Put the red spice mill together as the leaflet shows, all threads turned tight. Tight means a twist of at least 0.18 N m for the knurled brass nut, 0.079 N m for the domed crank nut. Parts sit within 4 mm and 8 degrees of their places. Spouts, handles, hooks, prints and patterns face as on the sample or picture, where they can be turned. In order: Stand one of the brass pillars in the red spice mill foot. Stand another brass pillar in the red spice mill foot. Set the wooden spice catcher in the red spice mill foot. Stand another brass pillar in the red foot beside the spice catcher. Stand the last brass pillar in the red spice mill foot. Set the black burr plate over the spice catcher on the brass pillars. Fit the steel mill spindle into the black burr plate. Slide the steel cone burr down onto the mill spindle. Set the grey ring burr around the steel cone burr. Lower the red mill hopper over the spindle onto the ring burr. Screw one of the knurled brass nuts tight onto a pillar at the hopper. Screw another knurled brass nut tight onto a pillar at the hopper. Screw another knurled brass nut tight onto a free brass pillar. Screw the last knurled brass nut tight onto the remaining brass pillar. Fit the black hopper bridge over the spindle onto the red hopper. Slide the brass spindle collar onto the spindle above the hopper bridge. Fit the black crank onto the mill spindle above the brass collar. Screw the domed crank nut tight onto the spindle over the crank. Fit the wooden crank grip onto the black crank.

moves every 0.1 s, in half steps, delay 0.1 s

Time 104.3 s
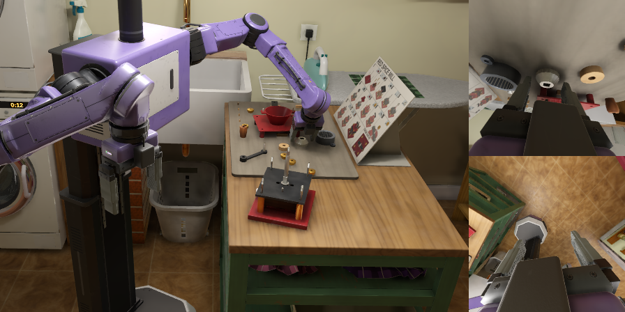C529 R459638457500600500437500422094e384621460 L569706663493587550401500487062e522617688

hold
hold
hold
L500498500500500500460
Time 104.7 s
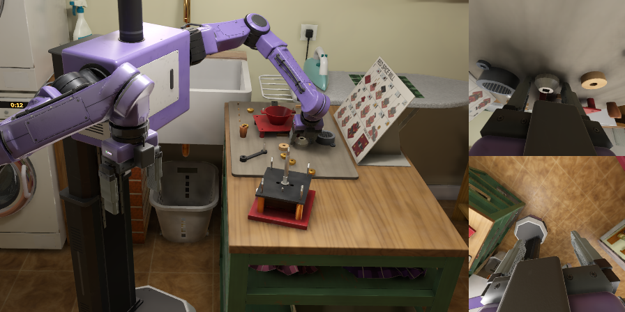C529 R459638457500600500437500422094e384621460 L569708663494587550401500487062e522617687

L500500500500500500460
L500500500500500500460
L500500500500500500490
L500498500500500500490
L500484500500500500490
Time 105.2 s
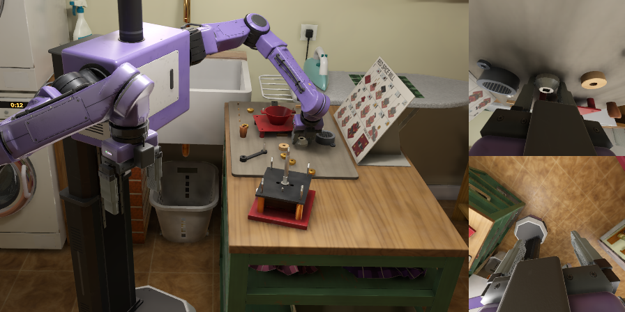C529 R459638457500600500437500422094e384621460 L569708663494587550401500487047e522617687

L499464494
L496444471500504500500
L491430438500508500500
L485428403502512501500
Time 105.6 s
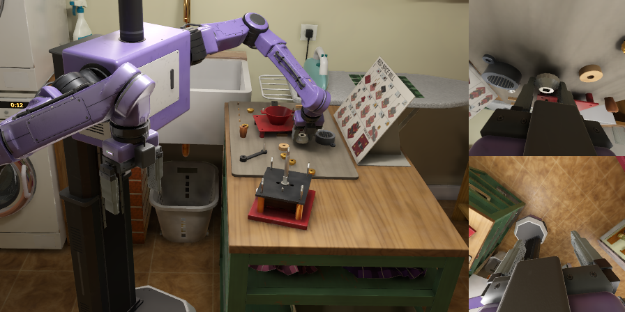C529 R459638457500600500437500422094e384621460 L569702662494587549401500487047e521616689

L483430378502514501500e543466450
L482434365502514501500e554460430
L480434361500514500500e554456420
L480436361500514500500e552448408
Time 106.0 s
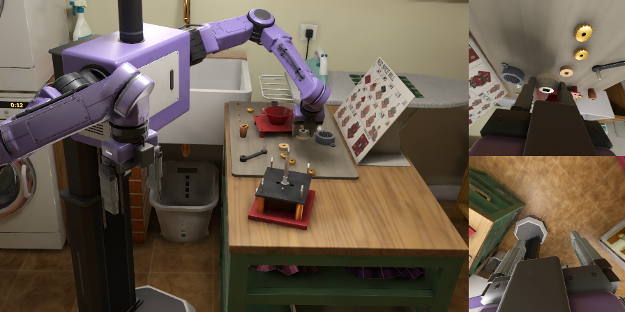C529 R459638457500600500437500422094e385622460 L566690642498586550400500496047e527610681

L477436362500516500500e546448403
L472436363499516502500e538448398
L464436363499516502500e528448394
L456436364499514502500e518448394
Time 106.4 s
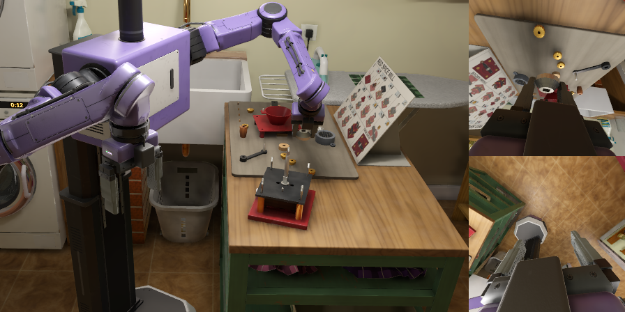C529 R459638457500600500437500422094e384621460 L562678617503586550400500506047e536601664

L451436368500514500500e509448390
L448436369498514499500e500450389
L450436370498516499500e491452388
L456438376500516500500e484458391
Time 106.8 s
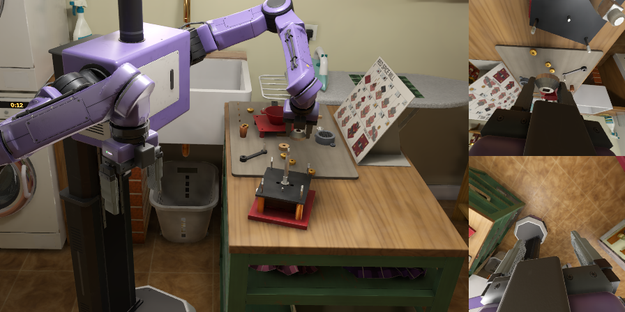C529 R459638457500600500437500422094e385621460 L554666593508586550401500515047e538591644

L460444384499514502500e480468400
L469460407499510502500
L478478432498508499500
L488498463
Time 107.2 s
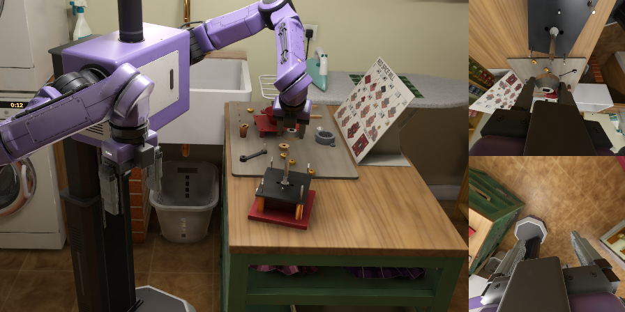C529 R459639457500600500437500422094e384621460 L547656572512586549403500524047e535585625

L495510487
L498514499
L502510501
hold
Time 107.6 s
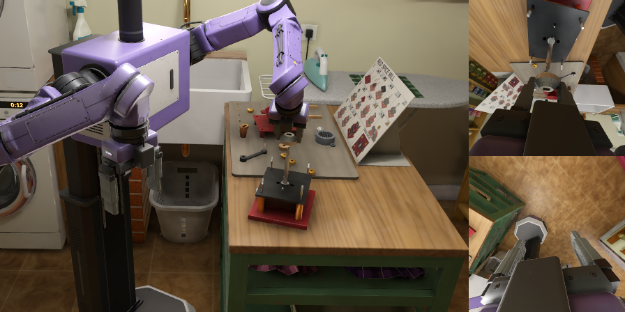C529 R459638457500600500437500422094e384621460 L545657567513587548403501525047e534585621

hold
hold
hold
hold
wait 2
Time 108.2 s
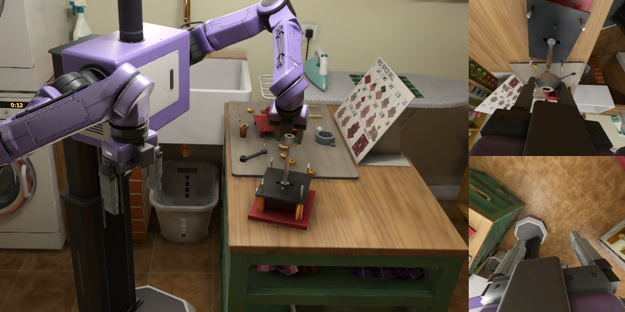C529 R459638457500600500437500422094e384621460 L545658567513587548403501525047e534586621

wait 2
L498504499504500501500
L501510498507500500500
L501520498510500499500
L501528498
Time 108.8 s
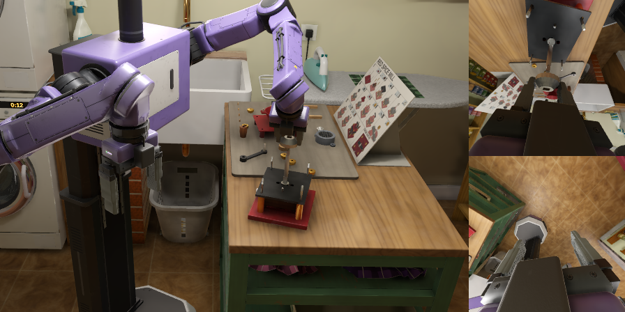C529 R459638457500600500437500422094e384621460 L545659567513585551403500525047e534586619

L501534498e509526489
L500536500
L499532502
L499526502
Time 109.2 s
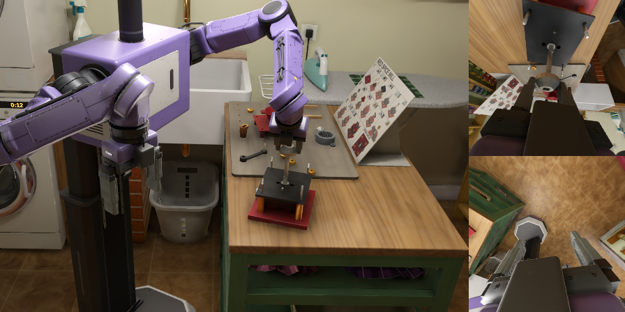C529 R459638457500600500437500422094e384621460 L546665567513584553403499525047e535590617

L498520499
L498514499
L498508499
hold
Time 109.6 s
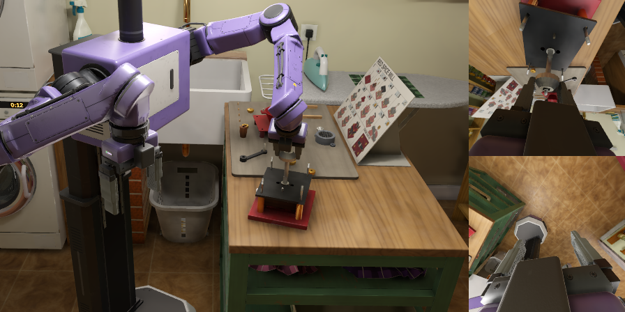C529 R459638457500600500437500422094e384621460 L546669566513584553403499525047e536592616

hold
hold
L500512500
L500526500
L499542502
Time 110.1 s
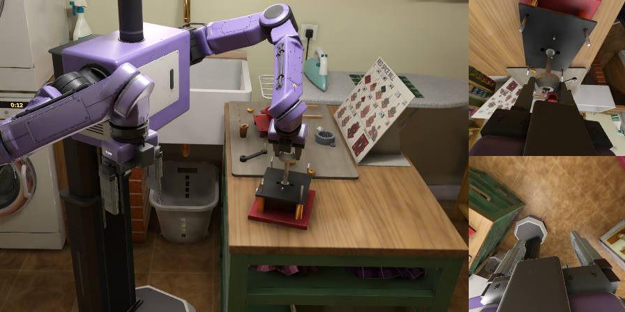C529 R459638457500600500437500422094e384621460 L546670566513584552403499525047e536593616

L500552500e511538495
L500556500
L500552500
L499538502
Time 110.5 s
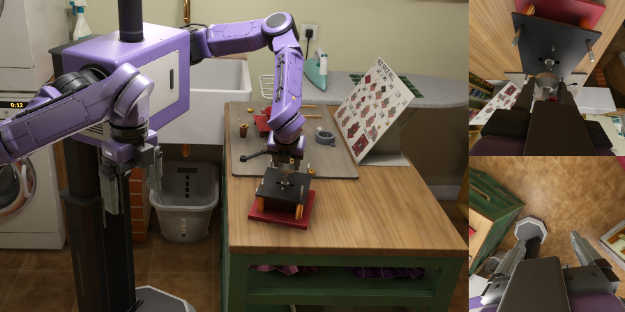C529 R459638457500600500437500422094e384621460 L545679566513584553403499525047e538599614

L499526502
L500522500
L500522500
L498524499
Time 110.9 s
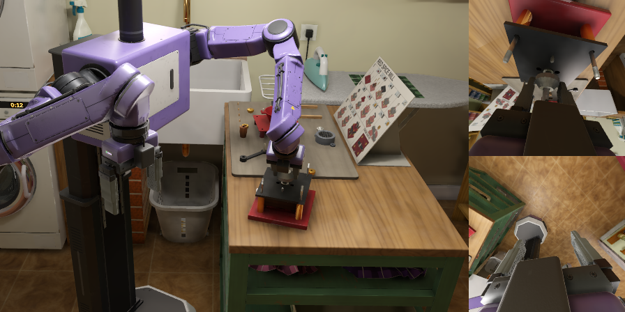C529 R459638457500600500437500422094e384621460 L546685567513584553403499525047e538603613

L498522499
L500514500
hold
hold
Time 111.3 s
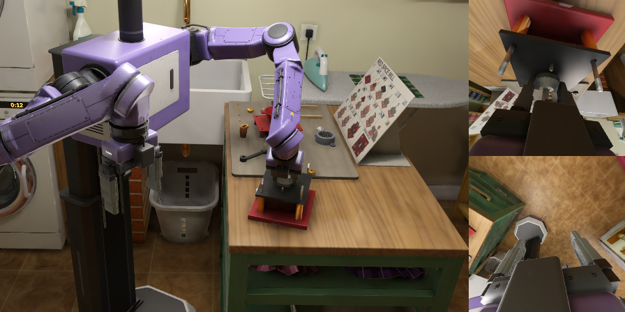C529 R459638457500600500437500422094e384621460 L546689566514584553403500525047e538605612

hold
L499508502500500500538
hold
hold
